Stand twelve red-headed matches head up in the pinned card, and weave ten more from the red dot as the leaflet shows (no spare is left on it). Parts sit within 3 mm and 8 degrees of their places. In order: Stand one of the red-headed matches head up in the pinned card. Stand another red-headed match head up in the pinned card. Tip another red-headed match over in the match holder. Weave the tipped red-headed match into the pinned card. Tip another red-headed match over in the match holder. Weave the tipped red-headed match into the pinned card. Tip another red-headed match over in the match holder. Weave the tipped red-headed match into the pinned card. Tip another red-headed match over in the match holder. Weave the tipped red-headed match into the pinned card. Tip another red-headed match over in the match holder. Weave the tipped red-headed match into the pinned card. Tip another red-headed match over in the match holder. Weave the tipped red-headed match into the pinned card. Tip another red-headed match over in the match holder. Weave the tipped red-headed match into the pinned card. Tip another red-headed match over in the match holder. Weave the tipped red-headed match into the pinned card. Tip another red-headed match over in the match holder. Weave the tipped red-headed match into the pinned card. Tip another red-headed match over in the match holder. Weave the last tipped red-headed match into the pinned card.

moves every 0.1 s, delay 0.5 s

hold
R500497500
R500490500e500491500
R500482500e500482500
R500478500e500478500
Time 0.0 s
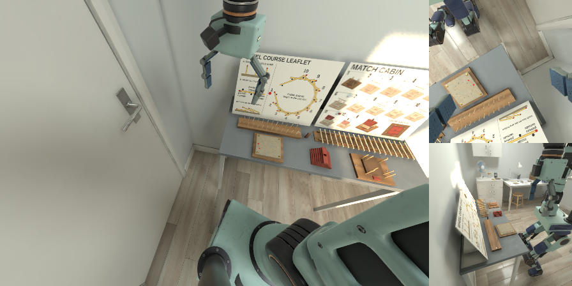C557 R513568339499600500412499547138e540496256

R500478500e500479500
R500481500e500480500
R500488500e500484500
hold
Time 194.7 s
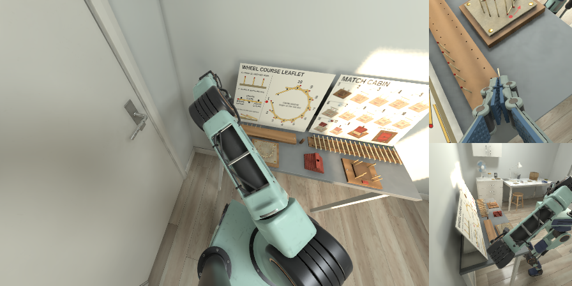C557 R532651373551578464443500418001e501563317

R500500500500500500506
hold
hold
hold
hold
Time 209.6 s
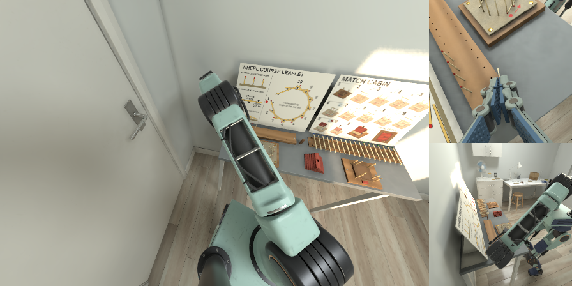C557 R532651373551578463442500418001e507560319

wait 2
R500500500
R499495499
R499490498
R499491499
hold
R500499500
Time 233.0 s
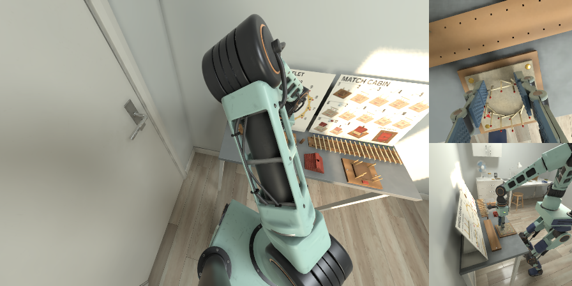C557 R568647351500600500598500478046e513527303

hold
hold
hold
R500500500500500500510
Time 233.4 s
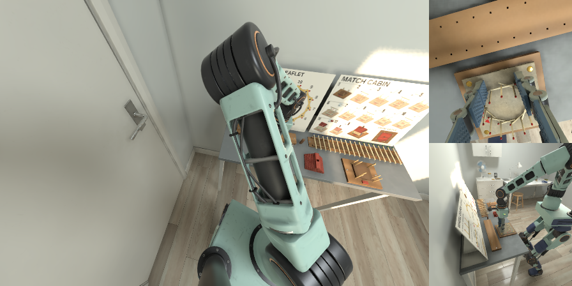C557 R568650350500600500598500478046e512529305

R500500500500500500507
hold
hold
hold
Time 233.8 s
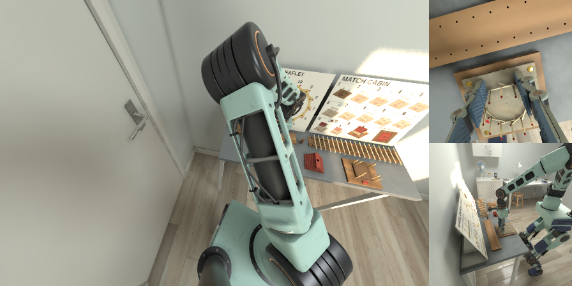C557 R568650350500600500598500478046e512529305

hold
R500497500
R500491500
R500484500
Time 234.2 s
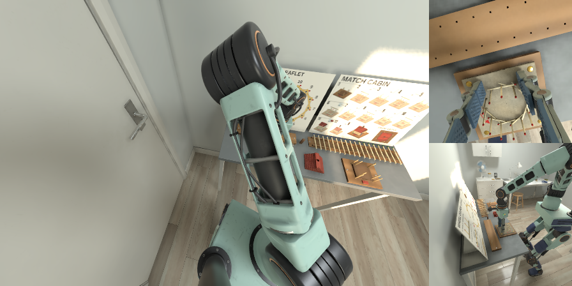C557 R568650350500600500598500478053e512529305

R500478500
R500478500
R500483500
R500490500
R500496500
R500499500
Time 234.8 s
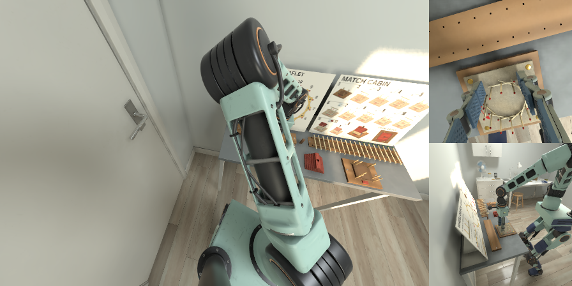C557 R568645350500600500598500478053e512526302

hold
hold
R499496501500493501460
R498493502500485502460
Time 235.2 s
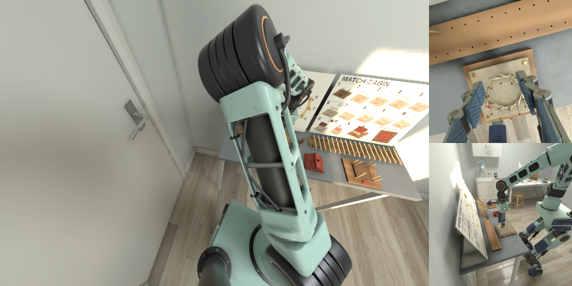C557 R568639350500600500598500478053e512524299

R495491505501474504460
R492491509503465506500
R492492510504461506500
R492494510505458506500e521490498
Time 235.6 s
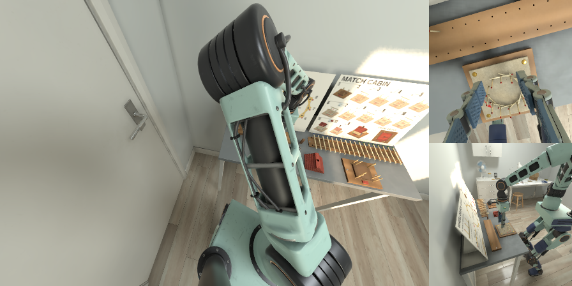C557 R568638351499600500598501482052e513523299

R491497509506458506500e520492499
R492498507508458506500e522493499
R493498506509458506500
R494498505510459505500
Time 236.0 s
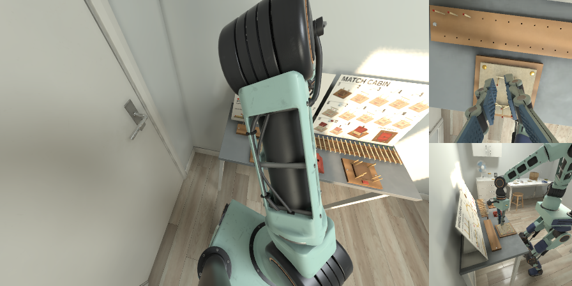C557 R565634354492600502595507531012e521517297

R495499505511458505500
R495499504512458505500
R496500504513459504500
R497500504514459504500e518500502
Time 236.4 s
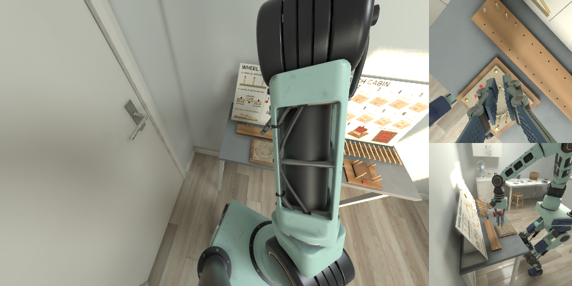C557 R562633357482598504563508578012e528515297

R499500504515459504500e519501503
R500501504516459504500e520502503
R500502504518460504500e521503502
R500503505519460503500e521504503
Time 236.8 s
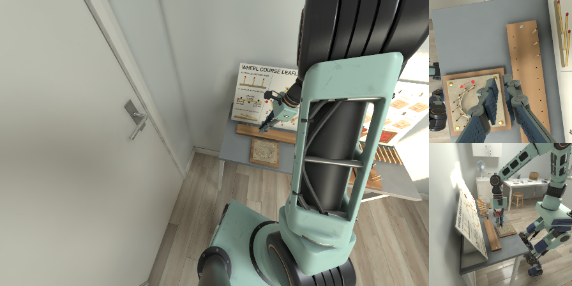C557 R559632359471595507496492600012e540513296

R501502505519462503500e520504504
R501503506520462503500
R501503508522462503500
R501503509523463502500
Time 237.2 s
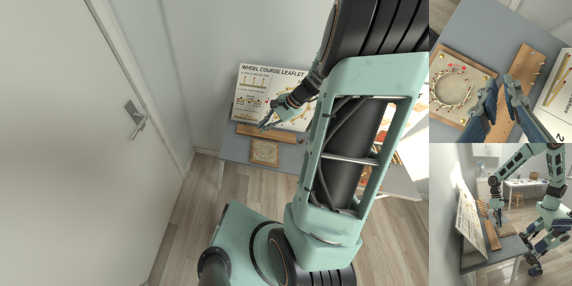C557 R559633361460591509441467574012e549514297

R501504509524463502500
R501504511524464502500
R501505513526465501500e520513507
R500505513527466501500e519514507
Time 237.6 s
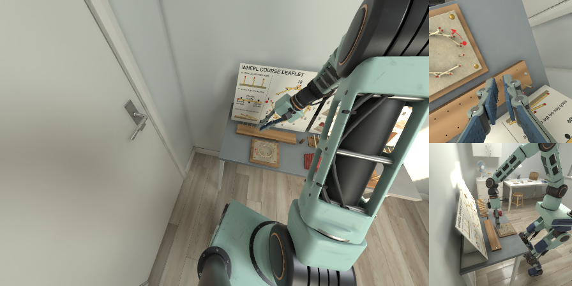C557 R559634364452587511417451525012e555515299

R498505514527466501500e520515507
R498507517528467501500e522518508
R498508517527471501500e520519508
R497510516525474501500
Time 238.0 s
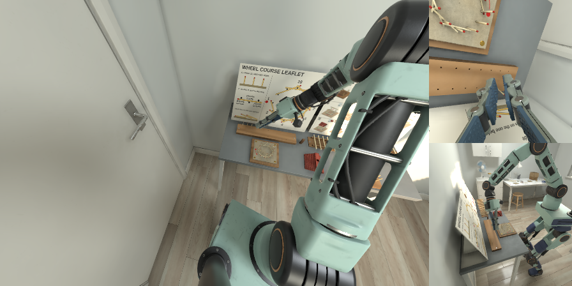C557 R560636369442580513425454452012e567521302

R497514511518482500500
R498519506510491500500
R499516502504497500500
R500511500
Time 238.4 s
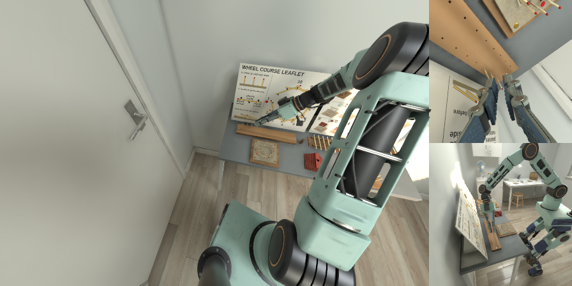C557 R559638376434574515461483410012e576529306

R500507499
R500504500500500500500
hold
hold
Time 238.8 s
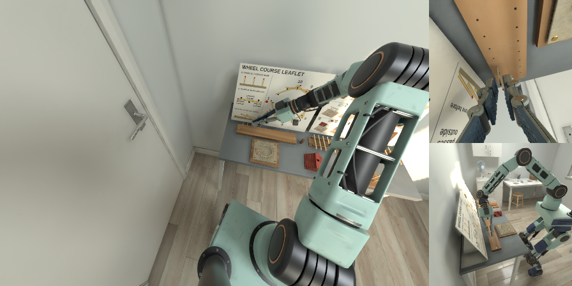C557 R558645379431570515478500402012e581536309

hold
R500500500500500500488
hold
hold
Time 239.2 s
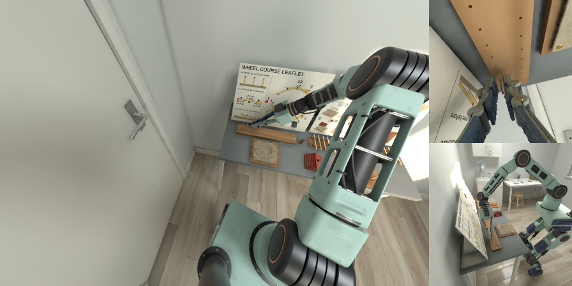C557 R558647379431570516478500402012e582537310

hold
hold
hold
hold
hold
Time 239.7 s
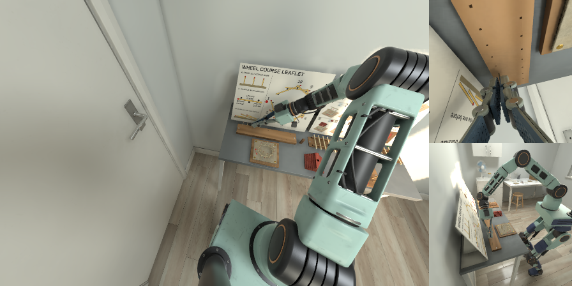C557 R558647379431570516478500402002e582537310

R500492500
R499482499499500498500
R495471498494502490500
R488466497488503482500
R477473494484504473500
R470485492482506467500
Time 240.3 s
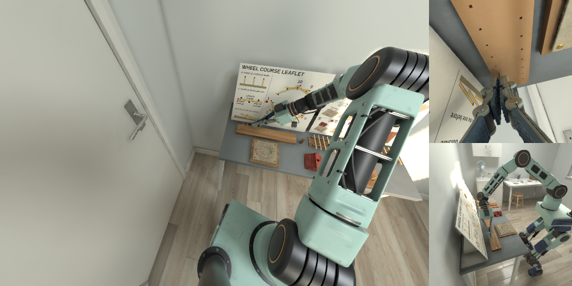C557 R558647379431570516478500402001e581536309

R467492492482507464500e420490501
R468496494483508463500
R469505495483508461500
R473514497485508461500
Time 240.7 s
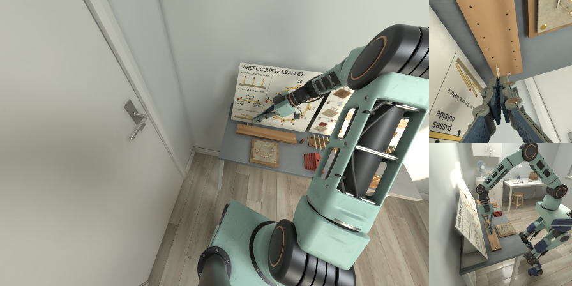C557 R554634378446584508474493404001e563522305

R480523499487507462500
R486529501489506465500
R492530501493504474500
R496529500496502483500
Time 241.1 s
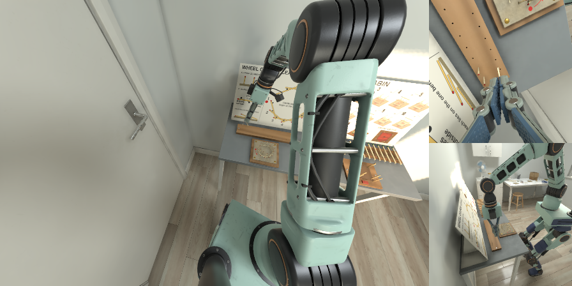C557 R540632374496599486458486411001e530524307

R499521500498501492500
R500514500
R500508500
R500504500
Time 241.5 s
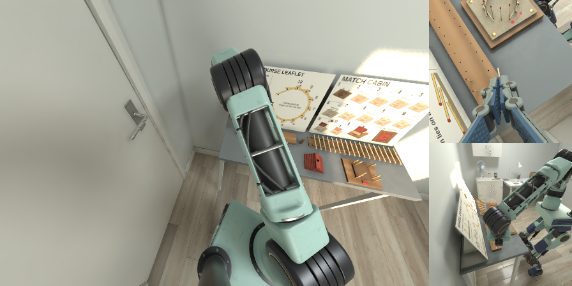C557 R532642373543584466444496417001e509551317

R500502500
R500501500
hold
hold
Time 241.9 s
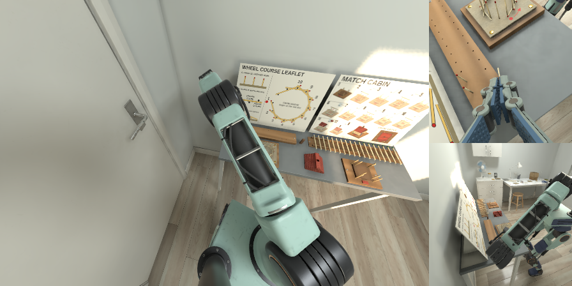C557 R531650373552577463442500418001e507560319

R500500500500500500510
R500500500500500500506
hold
hold
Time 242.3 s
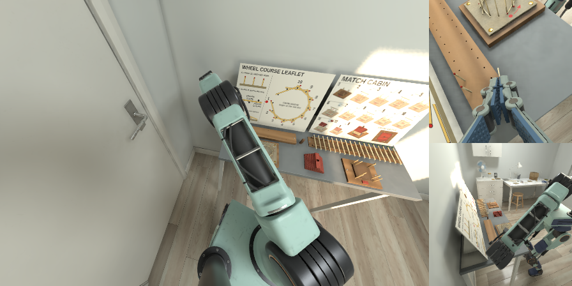C557 R531651373551578463442500418001e507560320

hold
hold
hold
hold
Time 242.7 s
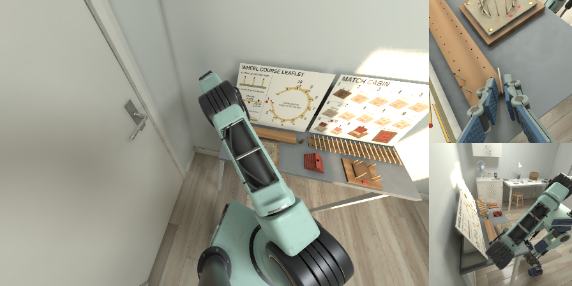C557 R531651373551578463442500418012e507560320

R500498500
R499492499e497494495
R499489498e497492495
Re498496497
R500498500500500500500
R500500500
hold
R500500499502502500540
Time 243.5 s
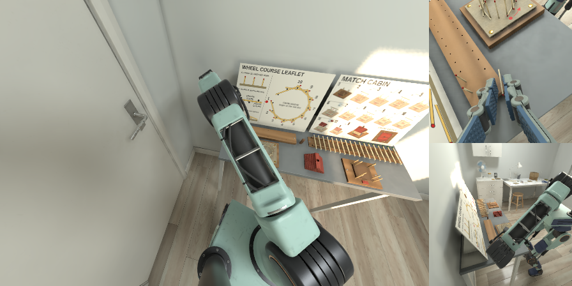C557 R531648373551578464442500418012e506558319

R501498499506507500540
R501495499512513500540
R501494498518521501500
R501493496522527502500
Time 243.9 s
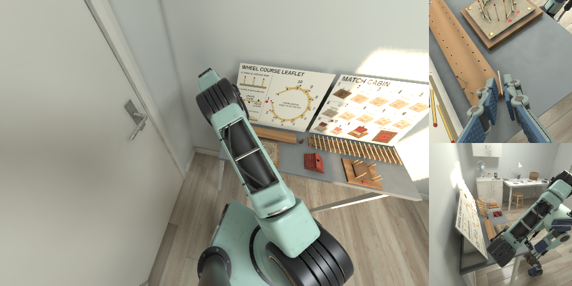C557 R531648373551578464442500418012e506558318

R502493496523531502500
R502495497523534503500
R503497497521535505500e503472482
R504499497520536507500
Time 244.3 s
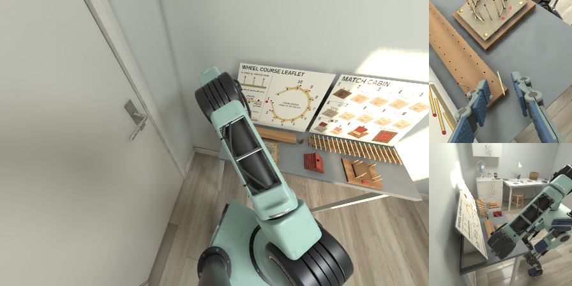C557 R531647372546582467431510428045e506553316

R504502498518537508500
R504504498516537508500
R503506498513535509500
R501507499509529509500
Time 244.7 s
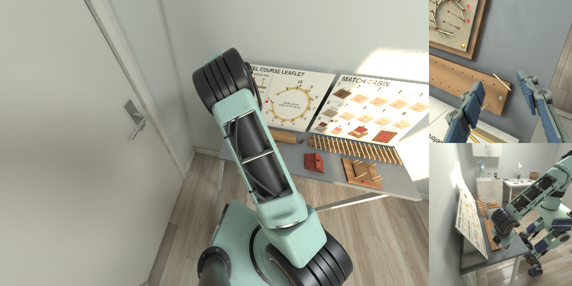C557 R532644371527594481404524483054e507536307

R501510500506520507500
R500511499504512504500e500501501
R499510499e497504502
R499508500
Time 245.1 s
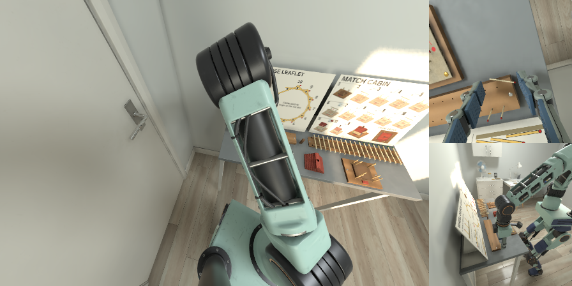C557 R534646370508600495409509541054e511527302

R500506500
R500503500
hold
hold
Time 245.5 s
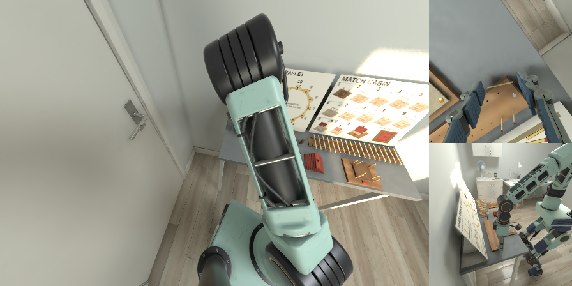C557 R534650370500600501420500561054e513527303

R500500500500500500488
hold
hold
hold
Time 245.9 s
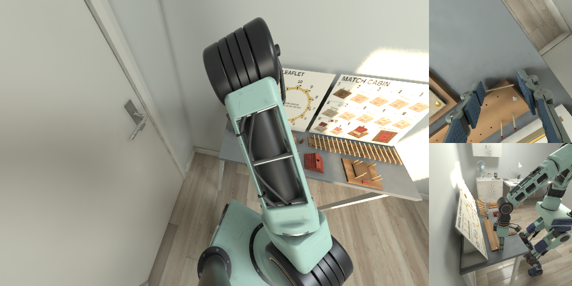C557 R534652370500600501420500560054e513527303

hold
R500500500500500500495
hold
hold
R500492500500501500500
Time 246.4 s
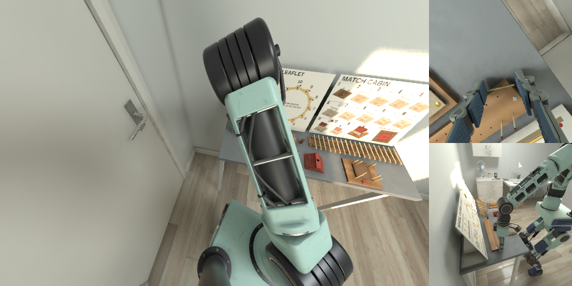C557 R534652370500600501420500560046e513527303

R500482500500505500500
R499472500500519500500
R500468500500534500500
R507473495500542500500
R514483490500545500500
R519493487500546500500e491500495
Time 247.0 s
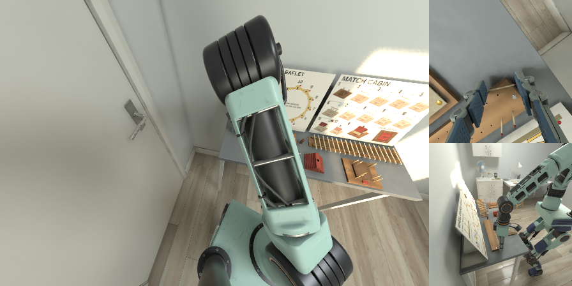C557 R534648370500600501422500563046e513526302

R521498486500547500500e490504498
R521500485500547500500e492505499
R522500485500547500500e493505500
R523500485500546500500e493505502
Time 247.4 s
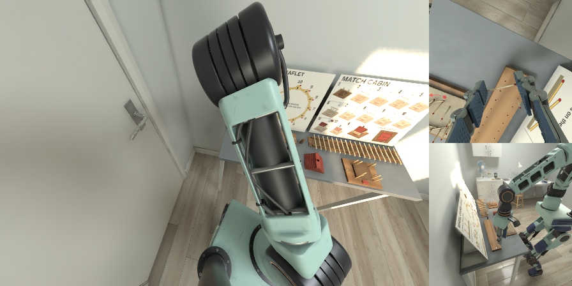C557 R537637368500600501470499595046e510522296

R524500485500544500500e494506503
R525500484500542500500
R524501484500538500500
R522503484500531499500
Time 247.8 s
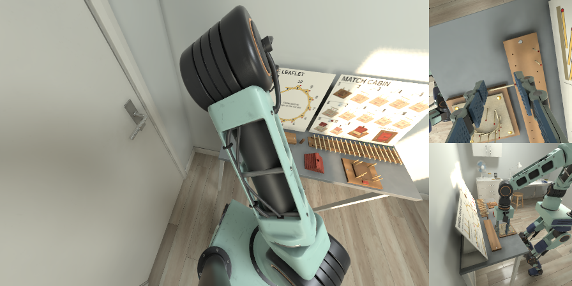C557 R547636362500600500541500591046e506524295

R519505486499521499500
R513506491499511500500
R507507496
R502506498
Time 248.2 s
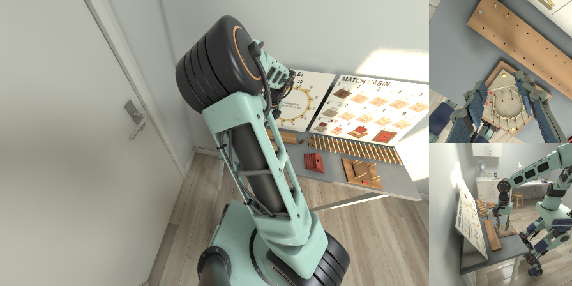C557 R557636355500600500588500548046e505526297

R500504499
hold
hold
hold
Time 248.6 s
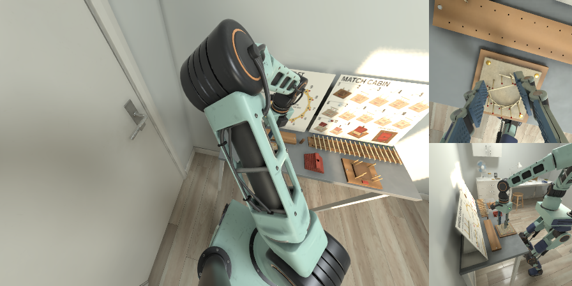C557 R563639351500600500595500530046e506527299

R499501500
R499503501
R500506501
R500508500
R500511500
R500513499
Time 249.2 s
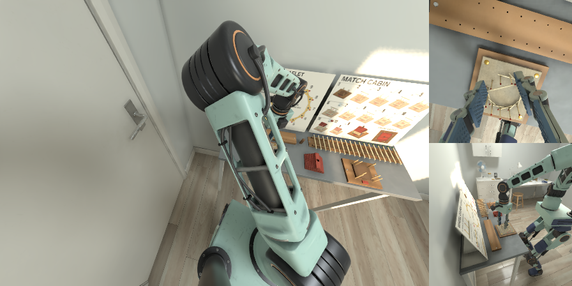C557 R563640350500600500595500530046e506527299

R500513500
R500512500
R500510500e498507505
R500507500
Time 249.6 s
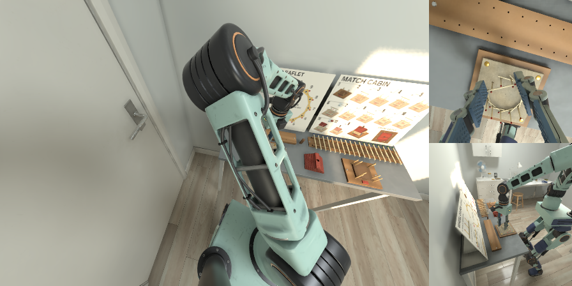C557 R563643351500600500595500530046e506529301

R500505500
R500503500
hold
hold
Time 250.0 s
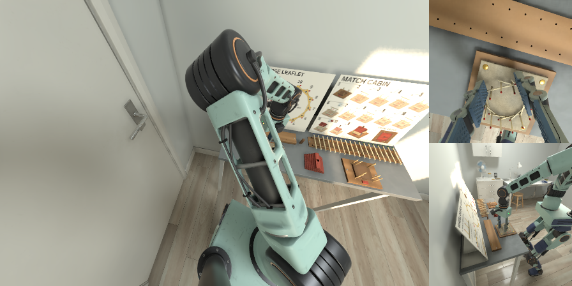C557 R563648350500600499595500530046e506531303

hold
hold
R500500500500500500540
R500500500500500500540
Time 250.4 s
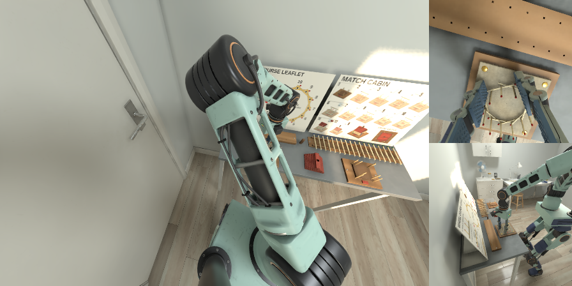C557 R563650350500600499595500530046e506533304

R501500500500500500540
R500500500500500500540
R500500501500500500534
hold
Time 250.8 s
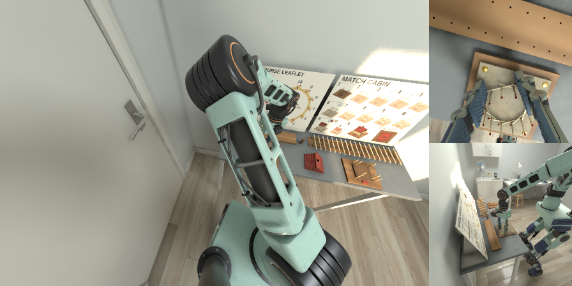C557 R563650350500600500595500530046e506533304

hold
hold
hold
hold
